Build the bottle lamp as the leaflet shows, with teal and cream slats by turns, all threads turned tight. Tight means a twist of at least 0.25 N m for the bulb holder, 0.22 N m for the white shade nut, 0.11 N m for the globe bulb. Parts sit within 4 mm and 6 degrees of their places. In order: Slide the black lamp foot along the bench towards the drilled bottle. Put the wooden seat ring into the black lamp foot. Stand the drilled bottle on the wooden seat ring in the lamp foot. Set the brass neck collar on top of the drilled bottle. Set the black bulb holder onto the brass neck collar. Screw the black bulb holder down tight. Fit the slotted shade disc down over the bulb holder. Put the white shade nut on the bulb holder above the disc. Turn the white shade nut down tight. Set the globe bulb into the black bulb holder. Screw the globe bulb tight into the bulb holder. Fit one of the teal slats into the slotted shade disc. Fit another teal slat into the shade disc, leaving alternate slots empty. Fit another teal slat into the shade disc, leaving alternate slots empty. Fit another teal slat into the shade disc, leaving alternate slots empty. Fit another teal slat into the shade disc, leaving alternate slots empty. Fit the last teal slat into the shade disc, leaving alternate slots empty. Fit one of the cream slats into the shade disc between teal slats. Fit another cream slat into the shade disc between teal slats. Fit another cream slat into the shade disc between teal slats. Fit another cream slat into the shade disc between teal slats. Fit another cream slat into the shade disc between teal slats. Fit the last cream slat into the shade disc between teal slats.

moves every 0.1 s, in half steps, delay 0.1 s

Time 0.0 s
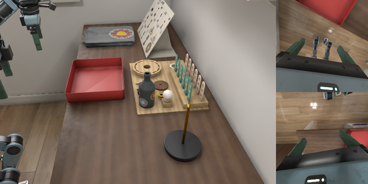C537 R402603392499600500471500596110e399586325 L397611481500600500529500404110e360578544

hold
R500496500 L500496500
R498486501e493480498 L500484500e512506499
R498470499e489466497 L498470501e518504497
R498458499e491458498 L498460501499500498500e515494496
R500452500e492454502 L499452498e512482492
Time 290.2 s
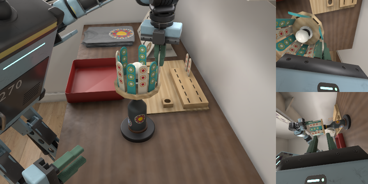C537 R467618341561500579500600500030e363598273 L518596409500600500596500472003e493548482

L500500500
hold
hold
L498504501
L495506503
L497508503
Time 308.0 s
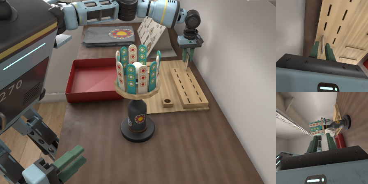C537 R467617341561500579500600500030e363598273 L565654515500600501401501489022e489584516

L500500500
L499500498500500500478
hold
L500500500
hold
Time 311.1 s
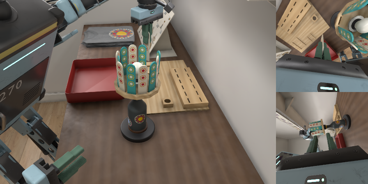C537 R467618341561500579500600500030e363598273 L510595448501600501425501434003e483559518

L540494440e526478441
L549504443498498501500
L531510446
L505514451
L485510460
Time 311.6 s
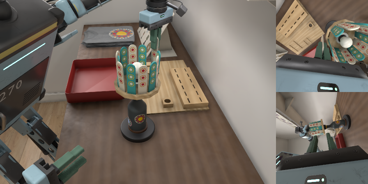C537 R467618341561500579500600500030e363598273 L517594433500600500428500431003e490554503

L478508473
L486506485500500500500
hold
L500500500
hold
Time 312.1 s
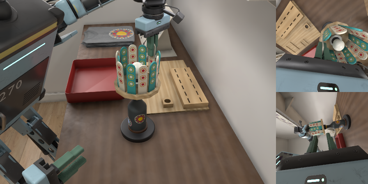C537 R467618341561500579500600500030e363598273 L514596426500600500428500431003e492554499

hold
hold
L498502499
L498504499
L498508499
L498508499
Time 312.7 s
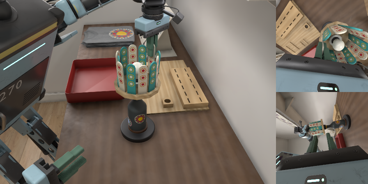C537 R467618341561500579500600500030e363598273 L514597426500600500428500431003e492554499

L500508500
L500510500
L500514500
L500518500
hold
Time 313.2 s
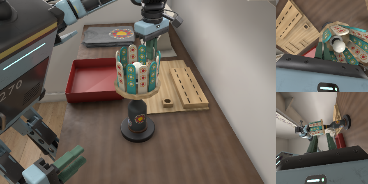C537 R467618341561500579500600500030e363598273 L514600426501600500428500431003e492555499

L500504500
hold
hold
L500500500
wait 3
L500500500500500500510
L500500500500500500505
hold
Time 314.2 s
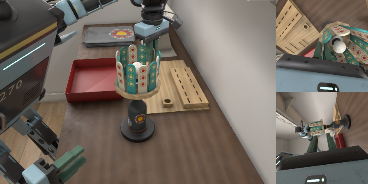C537 R467618341561500579500600500030e363598273 L514600426501600500428500431007e492556499

hold
hold
hold
L500496500500500500512
L500482500
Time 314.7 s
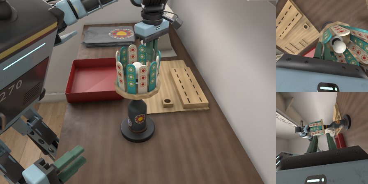C537 R467617341561500579500600500030e363598273 L514600426500600500428500431007e492556499

L500462500
L500440500
L498432499500502500500
L490442494500506500500
L478460487500512500514
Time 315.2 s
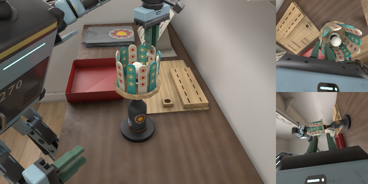C537 R467617341561500579500600500030e363598273 L513586426500600500427500432018e491551497

L459480478500522500500e496482486
L444494469500530500500e498484484
L437498467500532500500e501488479
L437498465500534500500e502490477
L437500465500534500500e502490470
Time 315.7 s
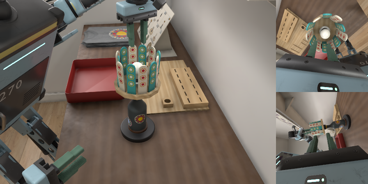C537 R467618341561500579500600500030e363598273 L500583419501600500413501450032e491547493

L437500467500534500500e502490468
L445502471501530502500e502492470
L457508478501522502500
L476518488500512500500
L492520494500506500500
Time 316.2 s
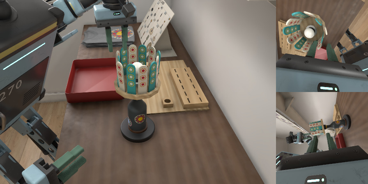C537 R467618341561500579500600500030e363598273 L486585411501600500403501475032e492546486

hold
L500504500
hold
hold
L500510500
L500522500
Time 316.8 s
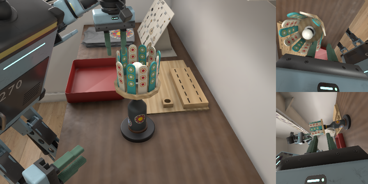C537 R467617341561500579500600500030e363598273 L486587410501600500403501476032e492546486

L500532500
L500536500
L500538500
L498538501
L499532498498500501500
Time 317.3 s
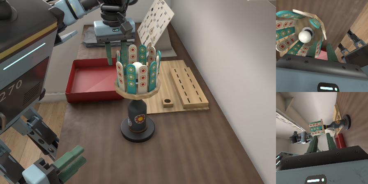C537 R467618341561500579500600500030e363598273 L486597411501600500403501476032e494551486

L499524498e501504504
L500512500e499498502
hold
hold
L500500500500500500468
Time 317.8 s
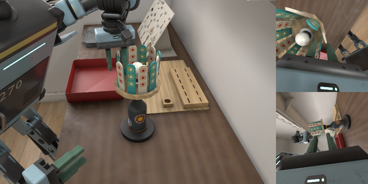C537 R467618341561500579500600500030e363598273 L485600410500600500403500476032e494552487

hold
hold
hold
hold
hold
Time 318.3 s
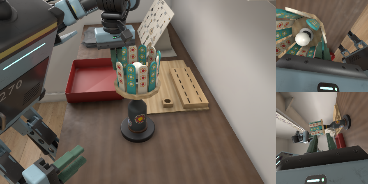C537 R467617341561500579500600500030e363598273 L486600410500600500403500476003e494552487

hold
hold
L500500500500500500510
L500500500500500500505
hold
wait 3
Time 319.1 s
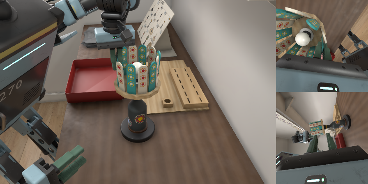C537 R467618341561500579500600500030e363598273 L486600410500600500403500476006e494552487

L500490500500500500512
L500474500
L500450500
L500430500
L501430498500494500500
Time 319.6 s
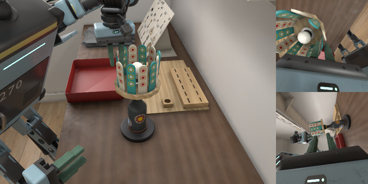C537 R467618341561500579500600500030e363598273 L486592410500600499403500476018e493548486

L502450493500486500500
L505472488502478499514
L510490483500468500500e492480486
L511498480500464500500
L510500483500462500500
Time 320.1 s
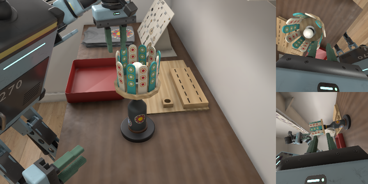C537 R467617341561500579500600500030e363598273 L487583407500600500410500457032e491543483

L510500483500462500500
L509502481500462500500
L508510483500470500500
L504520491500484500500
L503522497500494500500
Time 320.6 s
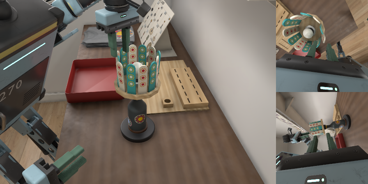C537 R467618341561500579500600500030e363598273 L489584403500600500427500431032e491542479

hold
hold
hold
L500510500
L500522500
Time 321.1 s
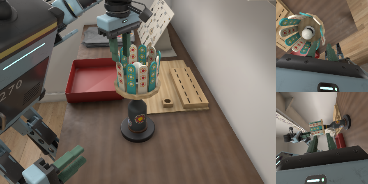C537 R467617341561500579500600500030e363598273 L490586403500600500428500431032e491543479

L500534500
L500538500e505510503
L500538500
L500536500
L500532500
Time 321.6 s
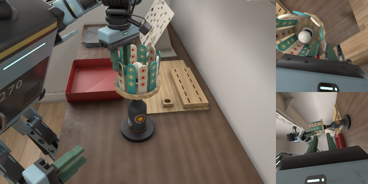C537 R467617341561500579500600500030e363598273 L490597403500600500428500431032e493546479

L500526500
hold
L500504500
L500500500498500499500
L500500500498500499468
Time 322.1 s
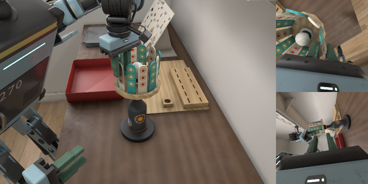C537 R467617341561500579500600500030e363598273 L490600403501600500428500431032e494548480

L500500500500500500500
hold
hold
hold
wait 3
L500500500500500500510
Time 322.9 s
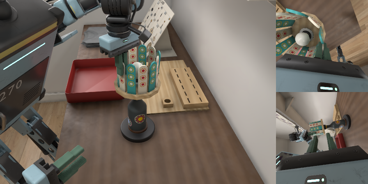C537 R467618341561500579500600500030e363598273 L490600403501600500428500431003e494548480

L500500500500500500505
hold
hold
hold
hold
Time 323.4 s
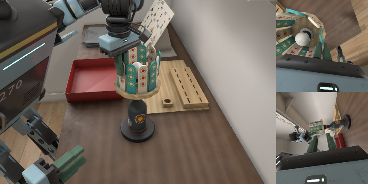C537 R467618341561500579500600500030e363598273 L490600403501600500428500431006e494548480

L500492500500500500512
L500476500
L500454500
L500434500e483466498
L502430499500494500500
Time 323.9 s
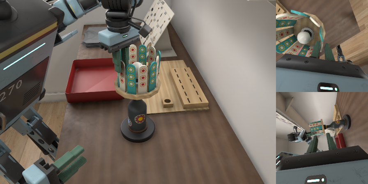C537 R467618341561500579500600500030e363598273 L490595403501600500428500431018e493546480

L508444498500486500500
L514468496500476500500
L517488493500468500500
L519498495500466500514
L519500495500464500500
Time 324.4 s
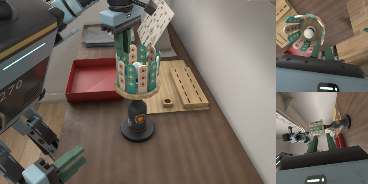C537 R467618341561500579500600500030e363598273 L492583402501600499440500420018e490540478

L517500495500464500500
L517500493500466500500
L519500493500466500500e494490493
L519500493500464500500
L519500495500464500500
